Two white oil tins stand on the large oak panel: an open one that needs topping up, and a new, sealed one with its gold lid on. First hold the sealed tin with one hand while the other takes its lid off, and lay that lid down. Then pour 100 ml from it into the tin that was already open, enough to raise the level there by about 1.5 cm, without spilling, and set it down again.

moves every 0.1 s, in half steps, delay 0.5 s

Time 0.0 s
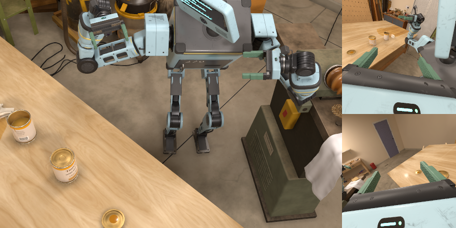C550 R459724516533507406406515468110e421795567 L583727502403522513514502599110e662780523

hold
R499500498
R497502490
R493504472502498496500
R488508453503498495500e500508510
R481516435503500495500e499510518
R473526419505502493500e501514520
R465542405505504493500e504516517
R453562394506506495500e503518523
R445584387507510497500e503518529
R438606391507514499500e504518533
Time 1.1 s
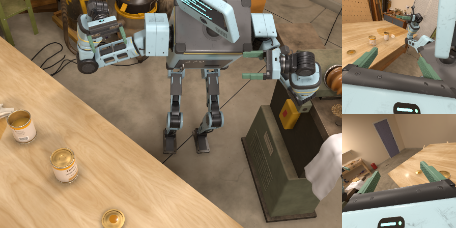C550 R457725509534508406407518468110e421796569 L583727502403522513514502599110e662780523

R434628399508516504500e503518536
R430648413512518508500e502512537
R428660430513520513500e503512539
R430664451511518517500e504510537
R436658472512514518500e503508536
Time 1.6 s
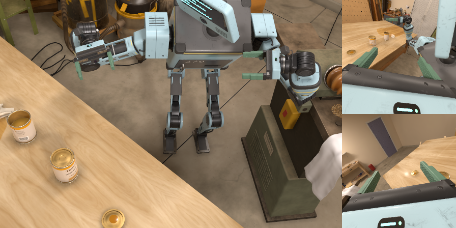C550 R445742481529513405406523475110e421800576 L583727502403522513514502599110e662780523

R444646488512512518500e502504532
R453626499511510517500e503502529
R464600506508508514500e502500524
R473574509506504511500e501500517
R485544507505502506500e500500510
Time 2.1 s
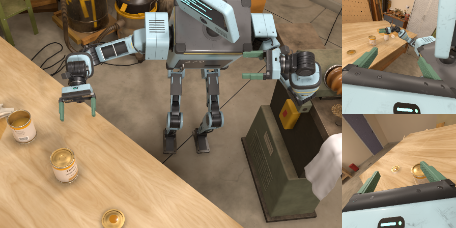C550 R427783463512525404401514492110e422803586 L583727502403522513514502599110e662780523

R494516502503502503500
hold
hold
R499506483
R500516462
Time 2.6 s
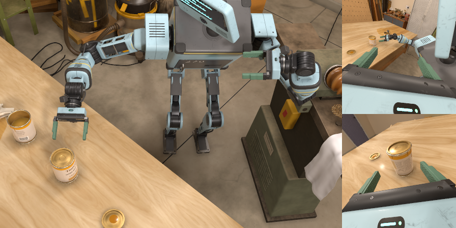C550 R416812463501534406400501499110e422803591 L583727502403522513514502599110e662780523

R499522444
R500524436
R499524434
R497526436
R495524440
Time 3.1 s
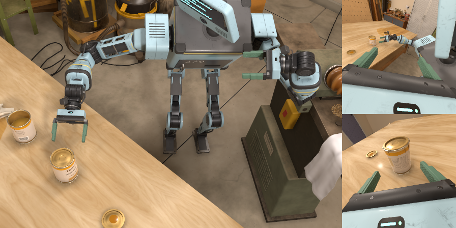C550 R416814459501534406400500499110e422802587 L583727502403522513514502599110e662780523

R496522444
R500518452
R501514460
R501510476
hold
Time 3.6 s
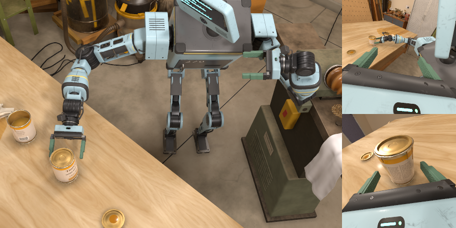C550 R416820444501534406400500499110e421797571 L583727502403522513514502599110e662780523

hold
R500498500500500500460
R500498500500500500460
R500500500500500500460
R500500500500500500490
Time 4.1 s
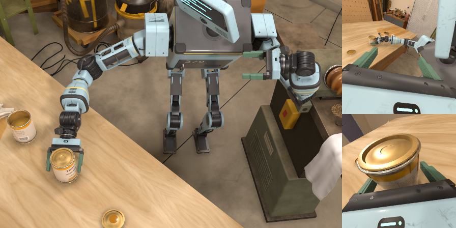C550 R416824434501534406400500499110e425802562 L583727502403522513514502599110e662780523

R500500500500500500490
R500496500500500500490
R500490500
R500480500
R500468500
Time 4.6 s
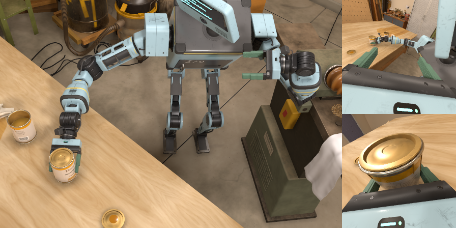C550 R416824434501534406400500499090e425802562 L583727502403522513514502599110e662780523

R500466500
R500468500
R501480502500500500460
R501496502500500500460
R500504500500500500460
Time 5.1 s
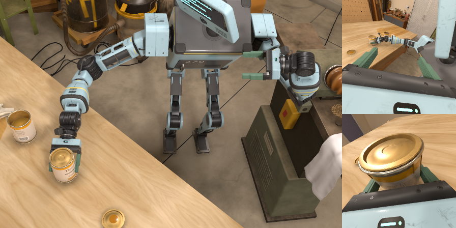C550 R416821434501535406400500499090e424800562 L583727502403522513514502599110e662780523

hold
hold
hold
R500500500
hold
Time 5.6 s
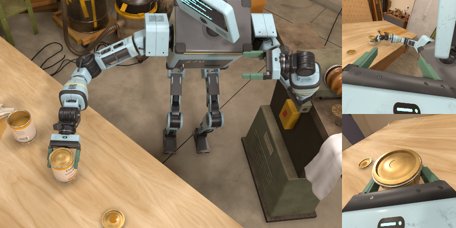C550 R416816434501534406400500499092e423799562 L583727502403522513514502599110e662780523

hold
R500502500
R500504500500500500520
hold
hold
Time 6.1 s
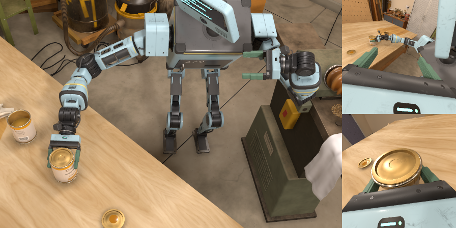C550 R416816434501534406400500499090e423799562 L583727502403522513514502599110e662780523

hold
R500502500
R500516500
R500530500
R500532500
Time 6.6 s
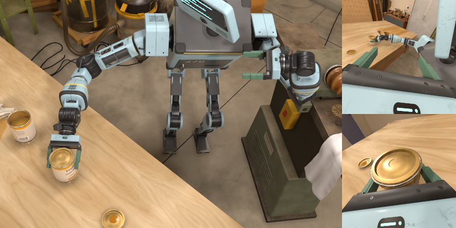C550 R416817434501534406400500499110e424799562 L583727502403522513514502599110e662780523

R500526500
R500516500
hold
hold
R500498500500500500460
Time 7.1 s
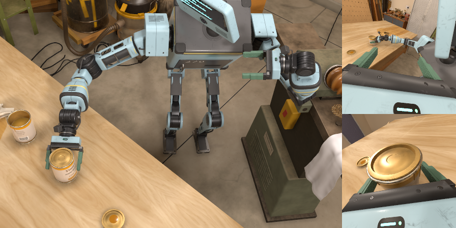C550 R416822434501534406400500499110e424801562 L583727502403522513514502599110e662780523

R500500500500500500460
R500500500500500500460
R500500500500500500460
R500500500500500500490
R500494500500500500490
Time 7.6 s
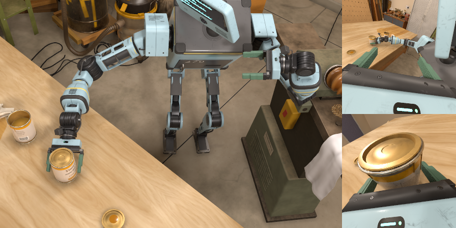C550 R416824434501534406400500499108e425802562 L583727502403522513514502599110e662780523

R500488500500500500490
R500476500
R500464500
R500464500
R500470500
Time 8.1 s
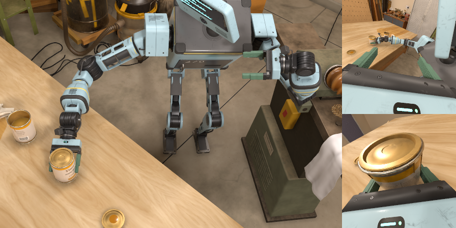C550 R416824434501534406400500499090e425802562 L583727502403522513514502599110e662780523

R501482502
R500492503
hold
hold
R509482505500498500500
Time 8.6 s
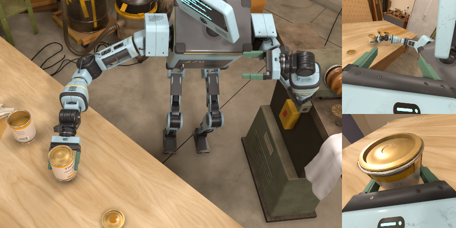C550 R416817434501535406400500499090e424799562 L583727502403522513514502599110e662780523

R521470514500496500500
R543472527498492501500
R564488541500488500500
R584496553500484500500
R595500560500482500500
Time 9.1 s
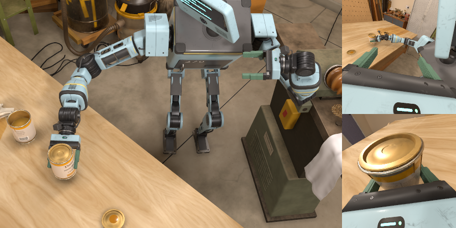C550 R416816434501535406400500499090e423798563 L583727502403522513514502599110e662780523

R600500563500480500500
R600500563499480498500 L499504498
R600500561499480498500 L494522489500496503500
R602500557500482500500 L488542479501494504500
R607500550500480500500e509524518 L482562468502490506500
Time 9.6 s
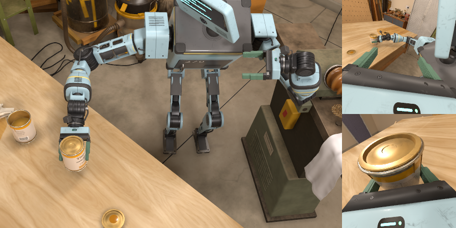C550 R431812444510534407401500489090e419794574 L583727502403522513514502599110e662780523

R610500545500480500500e508518507 L477574462501488507500
R613502538500480500500e509518495 L476584458499488508500
R613500529500480500500e511522481 L475588456500488510500
R616500522499478498500e515526467 L474594454500486510500
R462494492500506500500e496492511 L503500500500500500500
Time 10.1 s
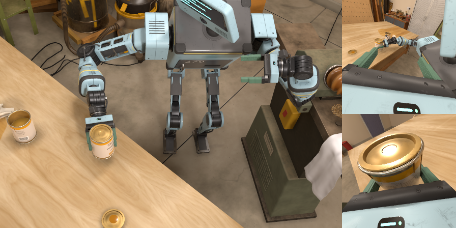C550 R461813461528534410404500470090e422802583 L580735498402519509510502600110e662788525

R412496483e487478526
Re492484512
R502498499498502501500 L504500499
hold
R503500497 L501488504
